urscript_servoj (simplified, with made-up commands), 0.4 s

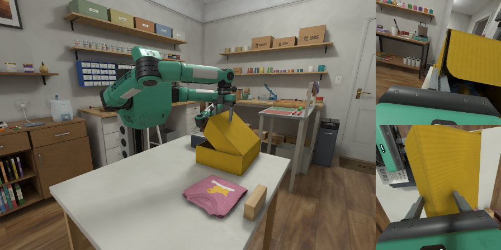R joints 112 7 -102 76 -67 87 -27, 616 50 211, 0 0 -100, 100 6 0, 73. L joints 88 44 -115 129 -18 -93 -69, 605 182 140, 100 7 -1, 7 -100 3, 2. Torso joints 534. Base. Camera 1035 -760 401, -61 76 -25, 78 63 0
right: servoj([1.9472, 0.1244, -1.7855, 1.3264, -1.1747, 1.5117, -0.4784])
right: rq_move(87)
left: servoj([1.5314, 0.7647, -2.0144, 2.2591, -0.3094, -1.6201, -1.1972])
left: rq_move(249)
set_torso([0.534])
set_base([0.000, 0.000, 0.0000])

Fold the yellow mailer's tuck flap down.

right: servoj([1.9498, 0.1144, -1.8054, 1.3108, -1.1712, 1.4978, -0.4896])
right: rq_move(91)
left: servoj([1.5316, 0.7714, -2.0148, 2.2664, -0.3162, -1.6082, -1.1881])
left: rq_move(255)
set_torso([0.533])
set_base([0.000, 0.000, -0.0003])
